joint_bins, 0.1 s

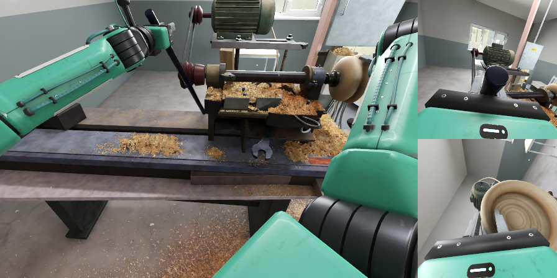R joints 149 61 96 59 124 96 -50, 306 -970 334, 98 -15 12, 6 -40 -91, 33. L joints 100 -14 -83 55 26 -13 -111, 694 -382 463, 52 -85 8, -85 -52 2, 23. Torso joints 596. Camera 114 -56 559, 59 -50 -63, -65 -76 0

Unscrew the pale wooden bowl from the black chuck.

121 129 123 110 115 120 163 107 128 128 128 128 128 128 128 0 128
